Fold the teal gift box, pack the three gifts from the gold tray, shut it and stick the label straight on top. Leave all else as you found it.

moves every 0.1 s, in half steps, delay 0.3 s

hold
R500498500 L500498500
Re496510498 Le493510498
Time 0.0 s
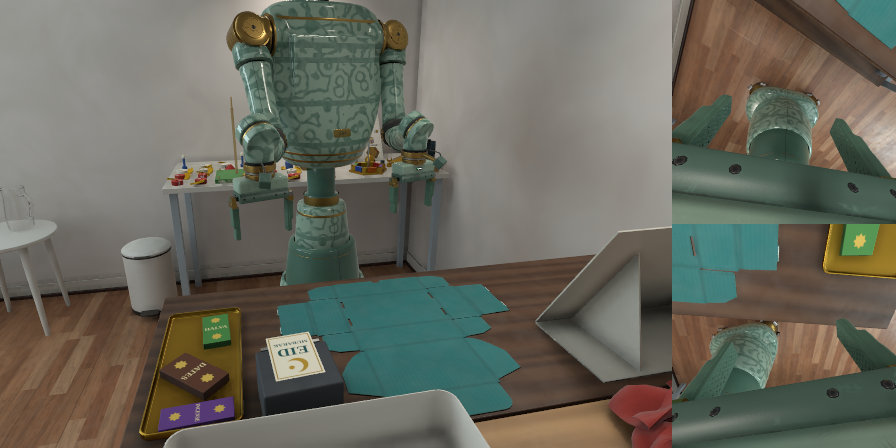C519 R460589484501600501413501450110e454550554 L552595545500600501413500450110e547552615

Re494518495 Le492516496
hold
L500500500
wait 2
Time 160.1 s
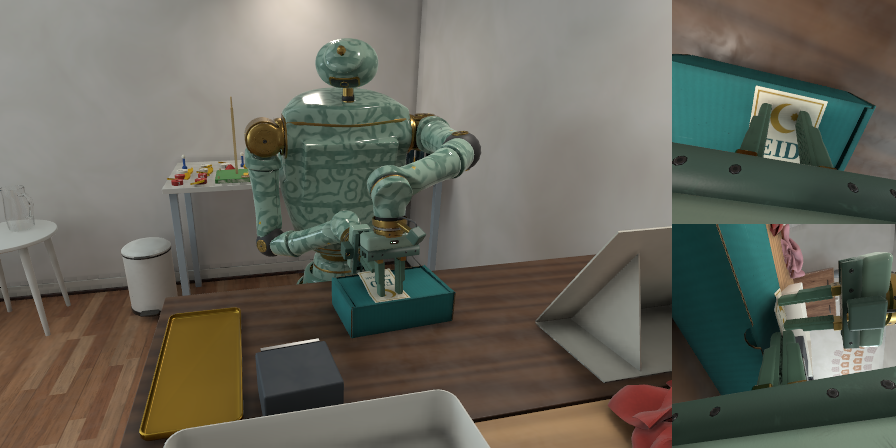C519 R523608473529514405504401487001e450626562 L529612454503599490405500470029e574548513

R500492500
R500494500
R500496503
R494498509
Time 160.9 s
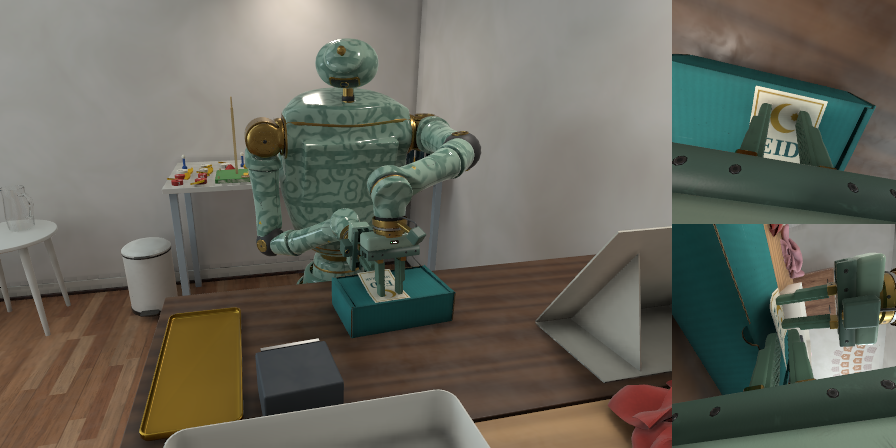C519 R521607476529514405504401487011e449626564 L529612454503599490405500470029e574548513

R426492481500500500507
R418488457501500502500
R416486438504500502521 L498510501
R416484425506500501500e434484439 L498496507
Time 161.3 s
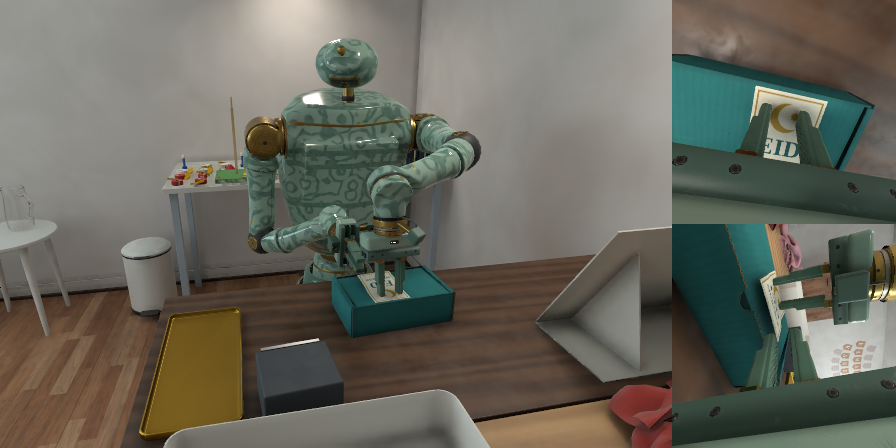C519 R510606477529514405504401487022e439625566 L529612454503599490405500470029e574548513

R416484418504502502527e434476432 L499482516
R422476416504502502500 L492482536
R426486418508502504500 L486494551
R441482432 L488514537
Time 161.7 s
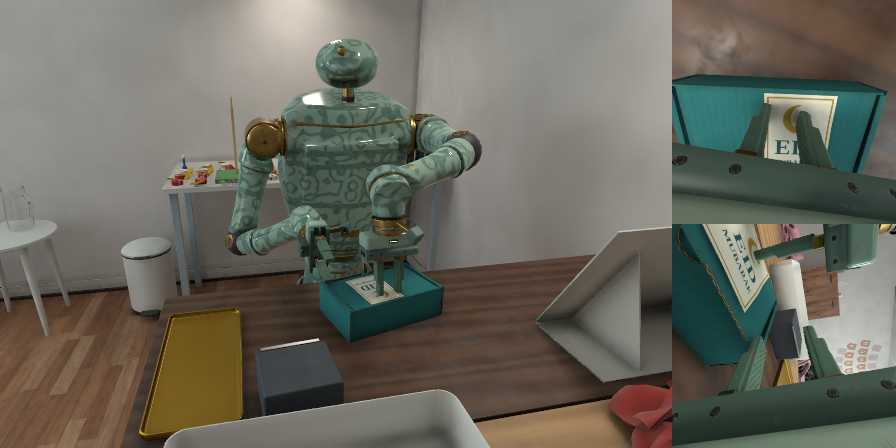C519 R493602462530516406504401484068e425622554 L528610456503599490405500470029e575546513

R460484453501502502500 L496522518
R480490477 L499516506
L500504503
R500500500 L497490510
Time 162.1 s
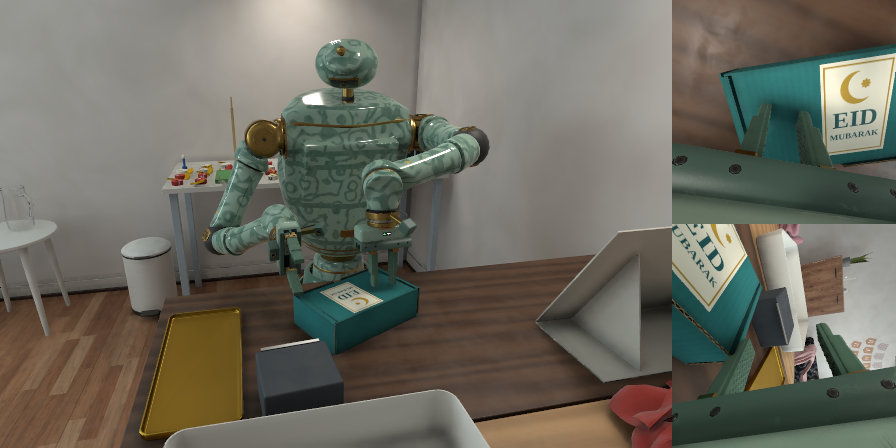C519 R481599447529520407506402480070e415615542 L526612463503599490405500470029e579546514

L496478521
L490482537
L486498551
L489516538
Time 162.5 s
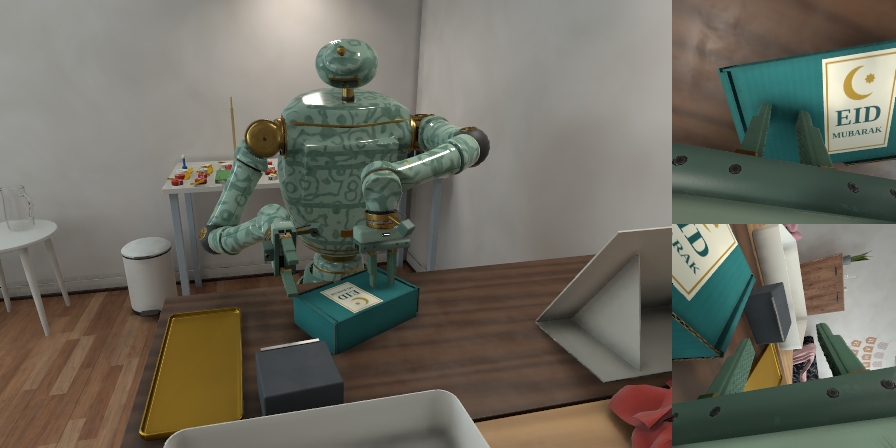C519 R480599446529521406506402480070e415615542 L525610465503599490405500470029e580544514

L495522516
L499516506
L500506503
hold
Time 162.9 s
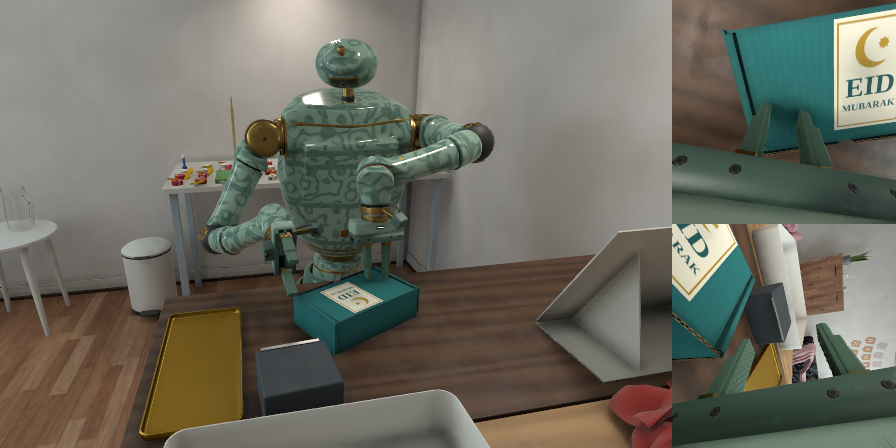C519 R480599446529521406506402480070e415615542 L523612472503599490405500470029e582544514

hold
L500488503
L502470503500502500509
L518452504496510498500
L541446504492522496509
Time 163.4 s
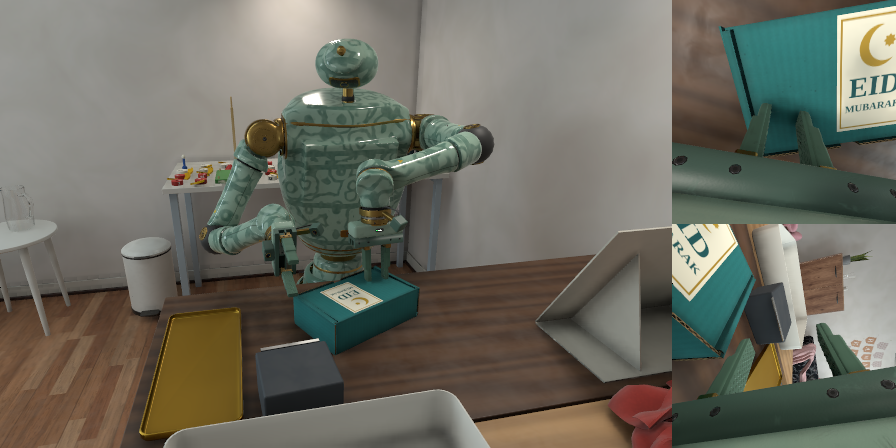C519 R480599446529521406506402480070e415615542 L523612472503599490405500470029e582543514

L572458509488536491500
L596472511486550488508
L608480511483556488500
L612482513482558486509
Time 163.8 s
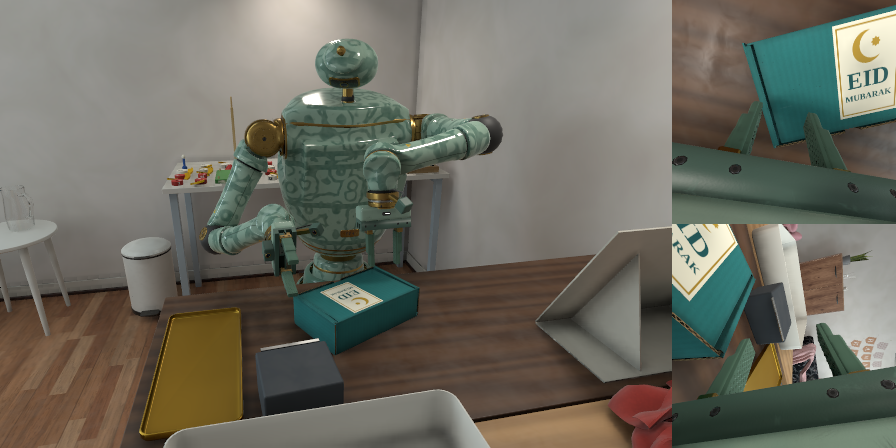C519 R480599446529520406506402480070e415615542 L531602474504599484401502486047e591537518

L611482514481560484500
L610484513481558484506
L608484514482556486500
L602484513485554486500
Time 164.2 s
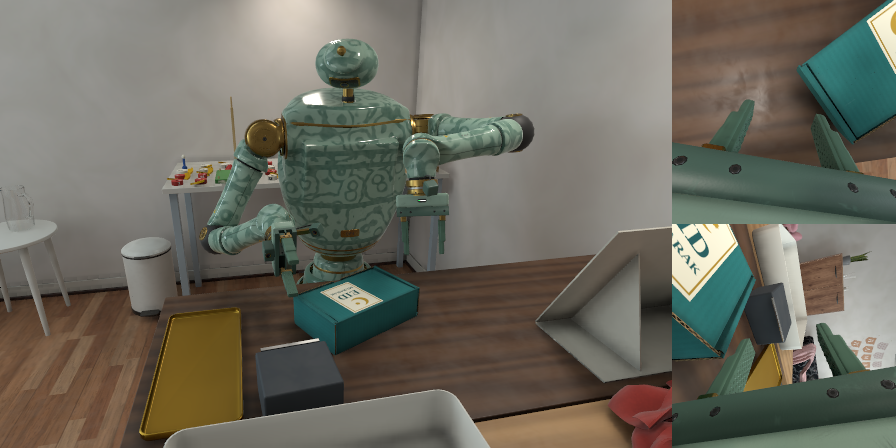C519 R480599446529520406506402480070e415615542 L555598477503595468405513528064e615540530

L580486510487544490500
L553490508491530492500
L525496504496514495500
L508498501499504498500
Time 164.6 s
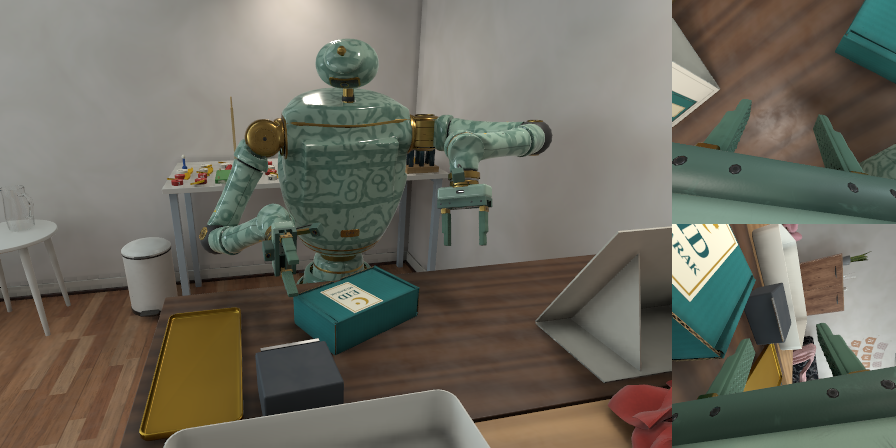C519 R480599446529520406506402480070e415615542 L576594480497590457424526560070e633546550

hold
hold
R492496499 L475502494502484503507
R480490497 L447506482506468508514
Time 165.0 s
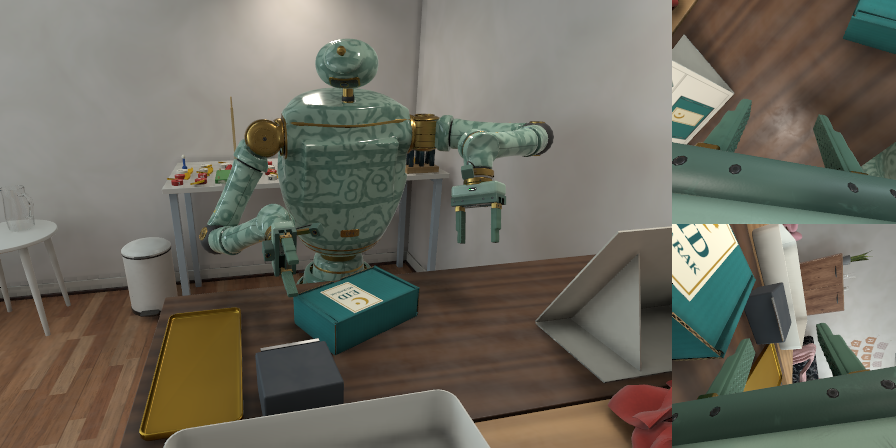C519 R480599446529521406506402480070e415615542 L580594480495589455429529564070e635546554

R464484492 L418508471511452512500
R453478490 L396510465514438515507
R447476490 L385512464515432516500
R448478491 L384512465516430515507
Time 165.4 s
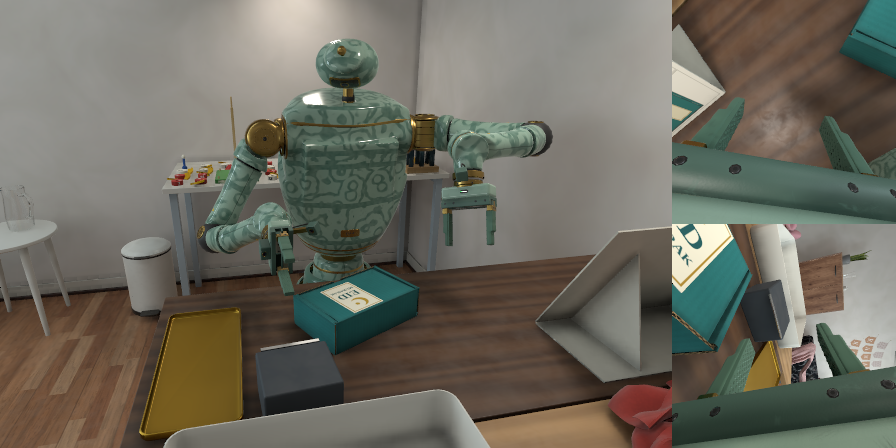C519 R476597445529521406506402480070e411613541 L569595476500591459415521549084e627544542

R461482494 L386512465515430516500
R475486496 L384512465516430518506
R489492498 L384512465516432518500
L384512465515434516500
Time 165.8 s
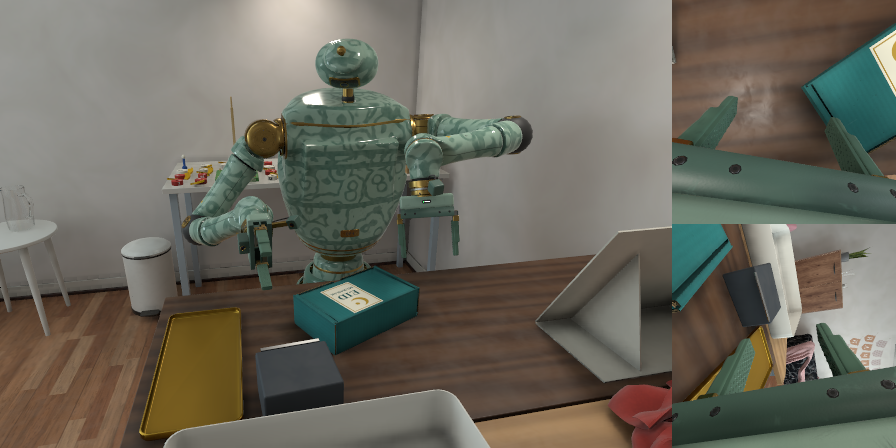C519 R466593442529521406506402480070e402606541 L545598468508596473400508500098e601539521

R498498501 L396518461511442514500
L412528459511452512500
L433534460509466508500
L449538466506478505500
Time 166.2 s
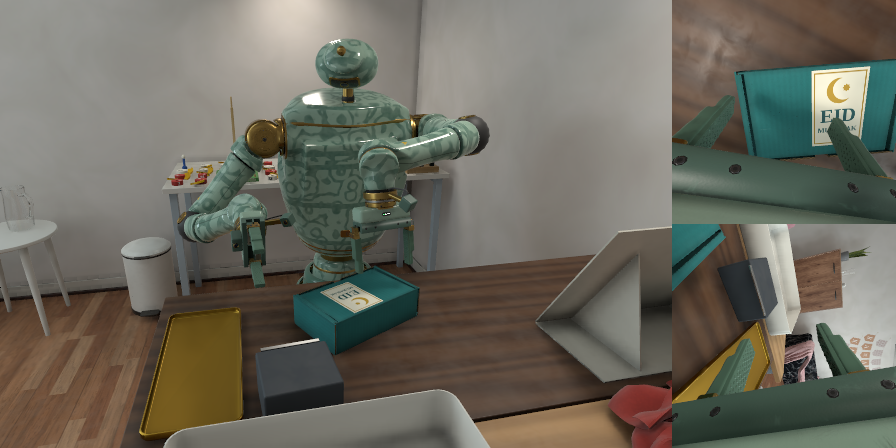C519 R464592442529521406506402480070e400605541 L521601459507599488411500454104e571540513

L472536479502488503500
L488534491
L499528496
L500518497
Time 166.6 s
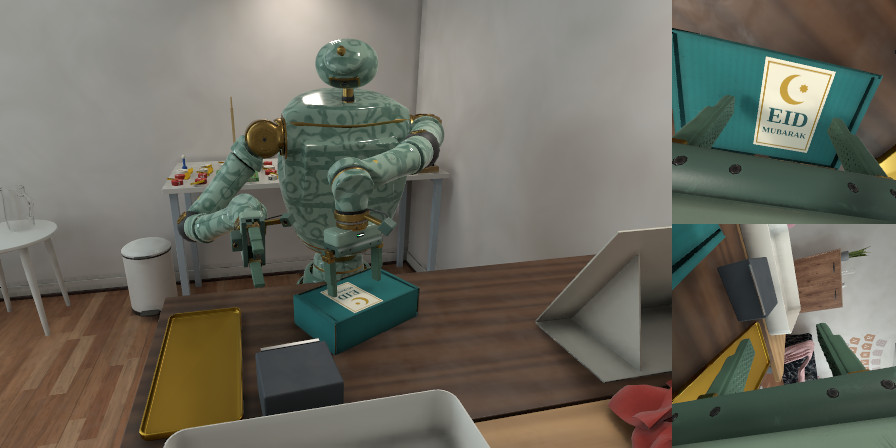C519 R464592442529521406506402480070e400605541 L509609452505600495422501438104e546549515

L500510500
hold
L506510501500504500500
L512510506500508500500
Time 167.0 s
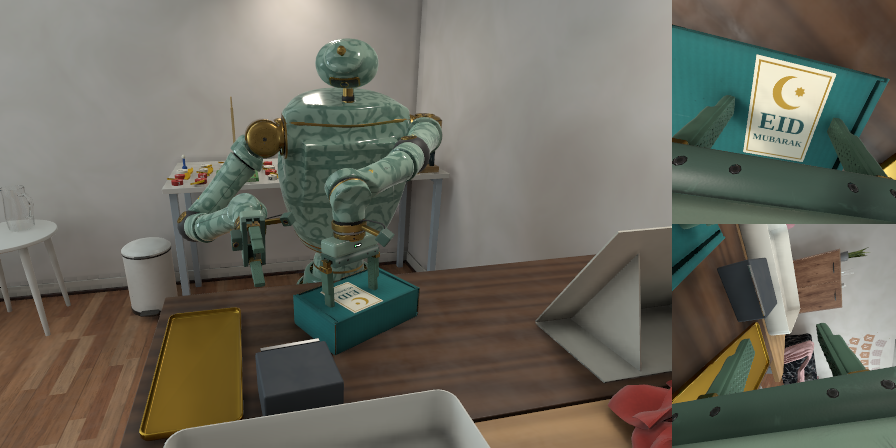C519 R464591442529521406506402480070e400605541 L509612452504600494422500437104e545551516

L523510510500514500500
L535510514500520500500
L539510516500522500500
L538510517500522500500
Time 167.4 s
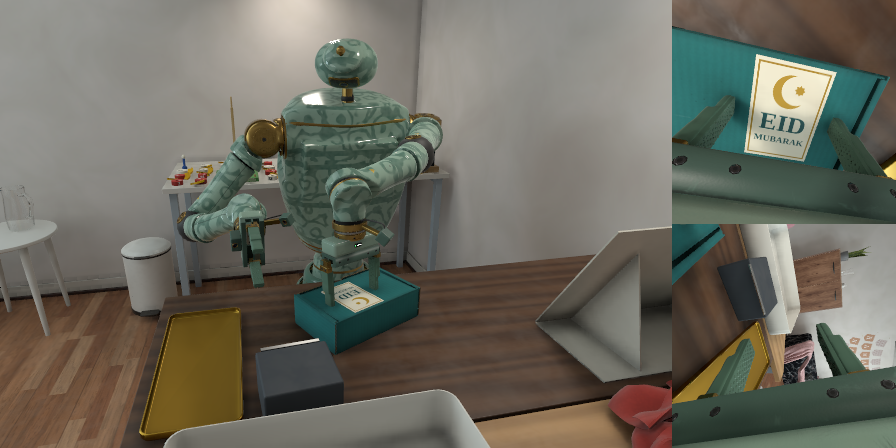C519 R464592442529521406506402480070e400605541 L510612453504600494419500441104e551550514

L538510517500522500500e559494496
L538510517502522499500
L539510518502524499500
L538510517500522500500
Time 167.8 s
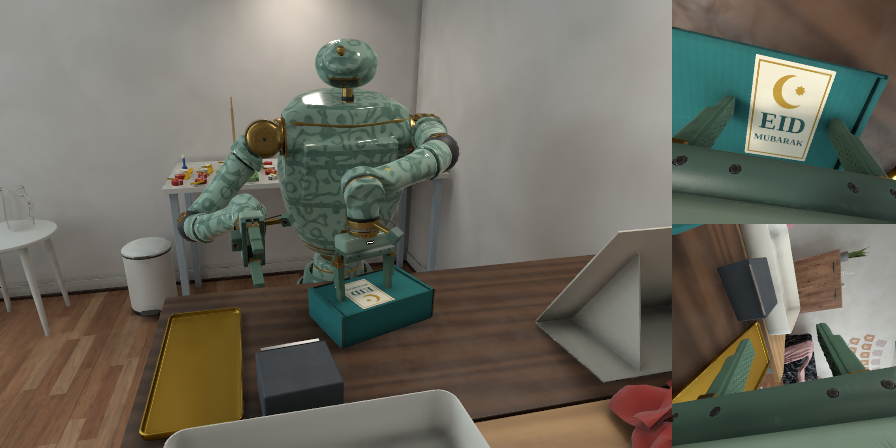C519 R464592442529520406506402480070e400605541 L517612456503600493411500454104e564548513

L532510513500518500500
L523510510502514499500
L515510506
hold
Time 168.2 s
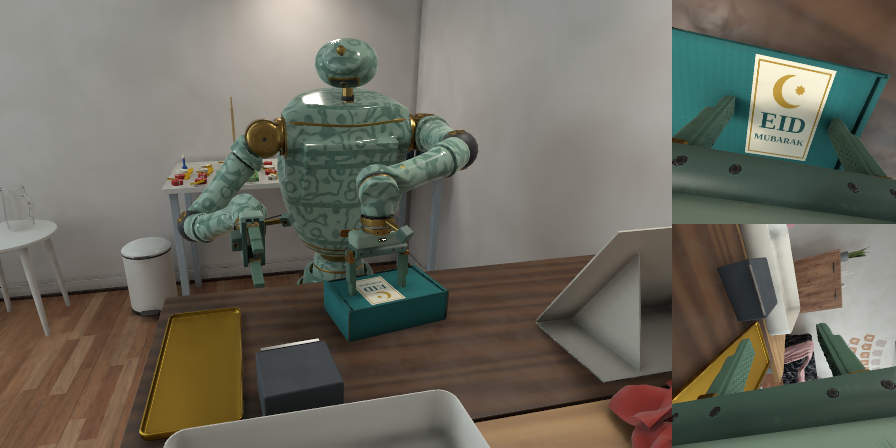C519 R464592442529521406506402480070e400605541 L524612460502600493406500467104e574547513

L507498502
L506486501500502500468
L503478500
L499478506500502500460
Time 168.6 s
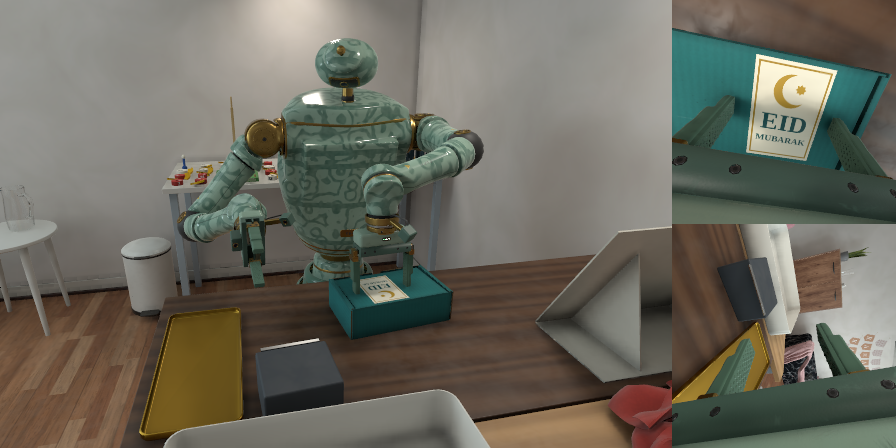C519 R464592442529521406506402480070e400605541 L525612461502600493405500470104e576547513

L498484507500500500470
R500500500 L499490506500500500478
L501492504
L501492504
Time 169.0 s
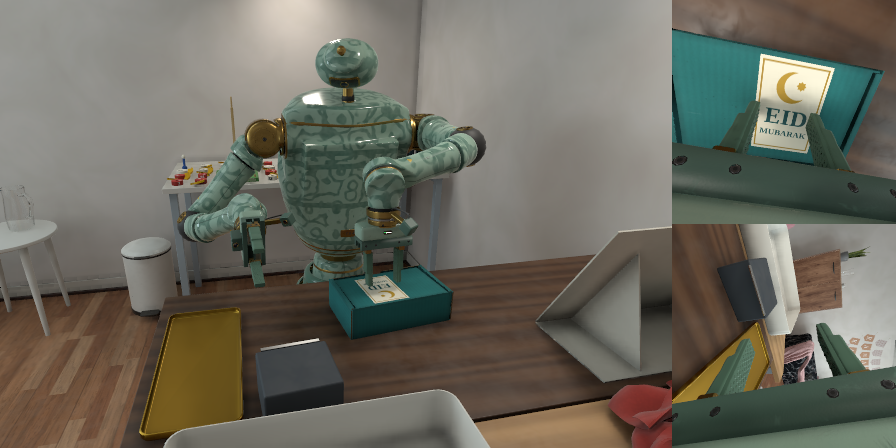C519 R464592442529521406506402480070e400605541 L525608461502600493404500471042e577544514

hold
L500498503
hold
hold
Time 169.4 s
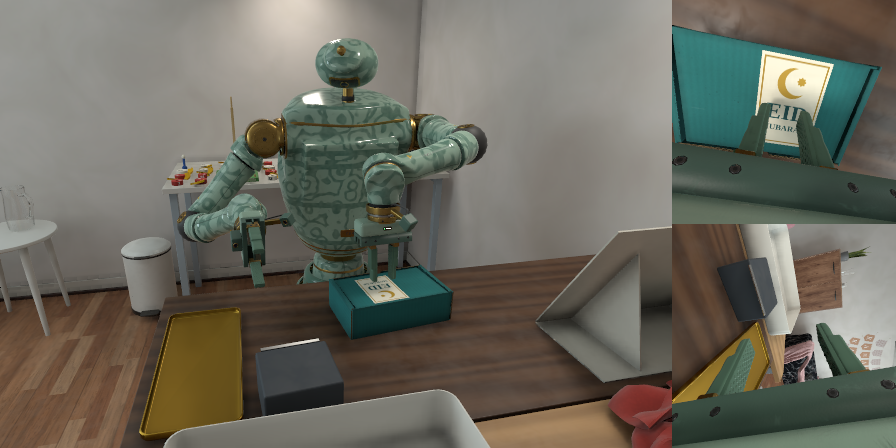C519 R464592442529521406506402480070e400605541 L525607462502600493404500471031e577543514

L496512495500494500500
L494524489500490500500
L494528492
L498526497
L500516500
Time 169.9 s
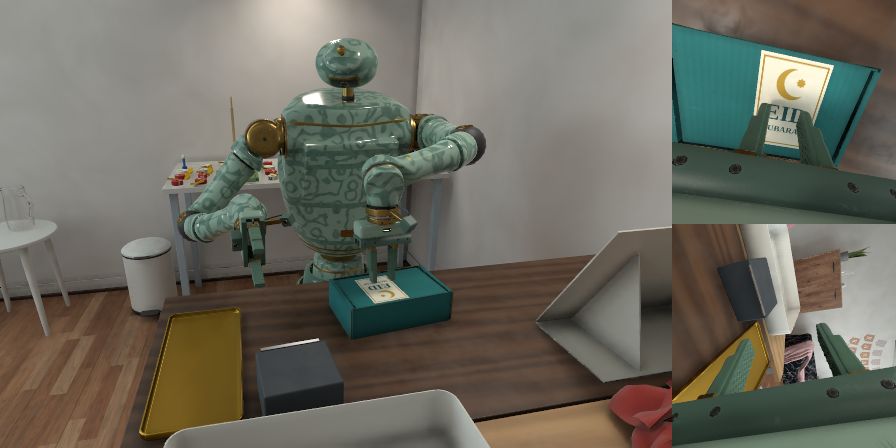C519 R464592442529521406506402480070e400605541 L525610461502600494406500467031e575545513

L501506502
L500494503
L499482508
L490478527
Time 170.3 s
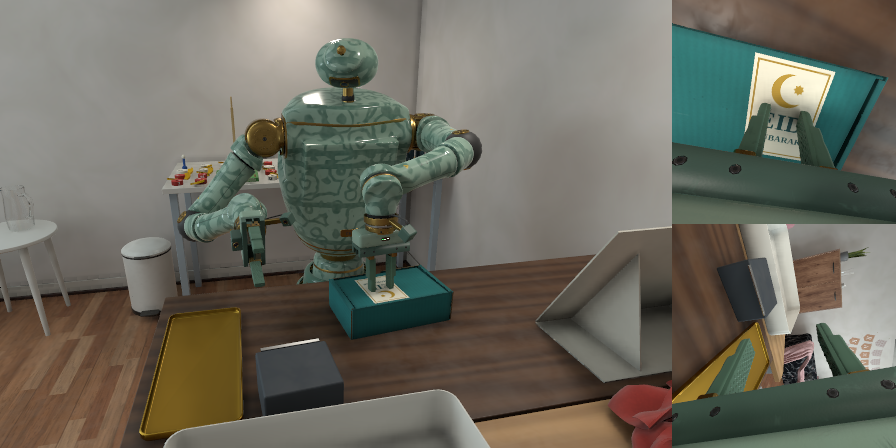C519 R464592442529521406506402480070e400605541 L524612460502600493406500466030e575547513

L486486545
L487502542
L490514527
L495520516
